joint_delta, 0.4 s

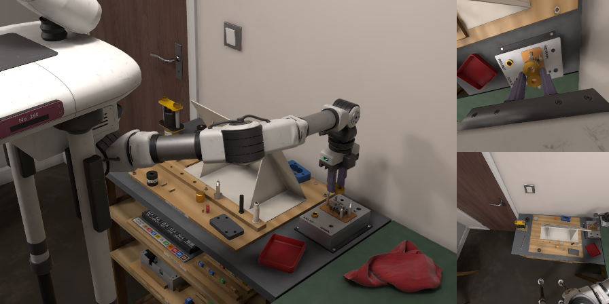R joints 66 103 -105 70 -72 81 -83, 775 -335 138, 0 1 -100, 99 -11 0, 29. Torso joints 670. Base. Camera -409 -1055 1018, 63 60 -50, 69 -72 0

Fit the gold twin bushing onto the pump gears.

R496470484477480481461471 B500500500
